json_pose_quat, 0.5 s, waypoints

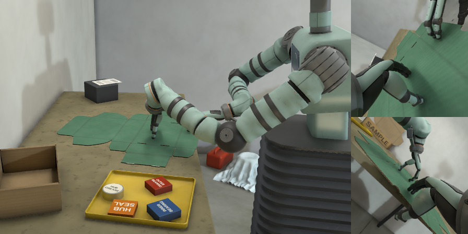R 412 -36 0, 47 9 -88, 87 16 48, 60, tips 13 3 105, 18 75 106, 3 76 105. L 563 25 15, 12 1 -99, -18 98 -1, 60, tips 12 -2 104, 17 -74 105, 4 -74 105. Base. Camera 307 1300 537, 13 -93 -34, -99 -15 4
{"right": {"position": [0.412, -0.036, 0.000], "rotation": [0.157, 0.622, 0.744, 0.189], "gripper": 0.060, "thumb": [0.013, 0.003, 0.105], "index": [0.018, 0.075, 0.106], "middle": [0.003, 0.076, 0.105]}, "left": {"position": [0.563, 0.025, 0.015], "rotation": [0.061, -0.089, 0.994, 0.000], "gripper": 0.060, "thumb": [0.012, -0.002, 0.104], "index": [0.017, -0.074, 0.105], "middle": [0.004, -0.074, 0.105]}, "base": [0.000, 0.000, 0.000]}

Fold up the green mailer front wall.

{"right": {"position": [0.428, -0.036, 0.000], "index": [0.018, 0.076, 0.106], "middle": [0.003, 0.075, 0.106]}, "left": {"position": [0.563, 0.026, 0.003], "rotation": [0.060, -0.088, 0.994, 0.002], "gripper": 0.058, "thumb": [0.013, -0.005, 0.104], "index": [0.018, -0.074, 0.105], "middle": [0.004, -0.075, 0.105]}}
